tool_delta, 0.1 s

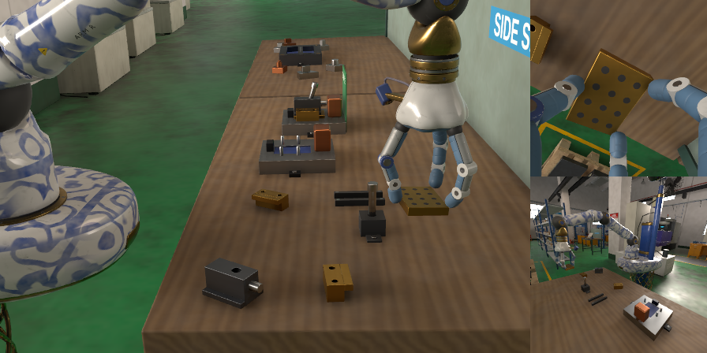R 207 315 778, 1 100 0, 100 -1 4, 65, tips 0 -44 151, 34 19 146, -34 20 146. Base. Camera 449, -2 35 94, 100 5 0

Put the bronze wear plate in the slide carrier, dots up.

R501500499500500500485t500522496i497486498m502487498 B495522500
